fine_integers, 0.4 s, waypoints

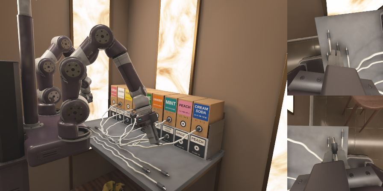R 326 -384 177, 10 -42 -90, -98 -22 -1, 16. L 325 314 169, 15 39 -91, 95 -32 2, 2. Base. Camera -192 -848 488, 68 72 -16, 73 -68 5
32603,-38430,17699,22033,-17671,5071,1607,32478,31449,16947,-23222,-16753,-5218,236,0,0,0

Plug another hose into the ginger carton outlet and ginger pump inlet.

32682,-38420,17676,22043,-17664,5052,21,39440,31887,10934,-19932,-19678,-4359,3400,5,1,1
